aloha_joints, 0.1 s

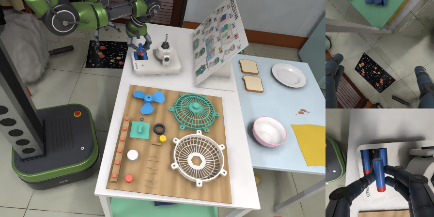R joints -19 15 74 17 -110 26, 519 -41 889, 24 9 -97, 97 -13 23, 12, tips 0 -15 145, 12 14 146, -12 15 146. L joints 14 1 62 0 -80 1, 420 308 719, 37 11 -92, -89 -25 -38, 126, tips 0 75 145, 12 -74 147, -12 -74 147. Torso joints 776. Base. Camera 258 -885 1578, 28 55 -79, 94 -32 11
[0.246, 0.009, 1.086, 0.005, -1.396, 0.026, 1.00, 0.000, 0.075, 0.145, 0.012, -0.074, 0.147, -0.012, -0.074, 0.147, -0.323, 0.262, 1.292, 0.302, -1.928, 0.452, 0.10, 0.000, -0.015, 0.145, 0.012, 0.014, 0.146, -0.012, 0.015, 0.146, 0.776, 0.000, 0.000, 0.000]

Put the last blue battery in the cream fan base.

[0.246, 0.008, 1.088, 0.005, -1.396, 0.026, 1.00, 0.000, 0.075, 0.145, 0.012, -0.074, 0.147, -0.012, -0.074, 0.147, -0.342, 0.368, 1.115, 0.326, -1.963, 0.504, 0.00, 0.000, -0.001, 0.139, 0.012, 0.001, 0.141, -0.012, 0.003, 0.141, 0.776, 0.000, 0.000, 0.000]
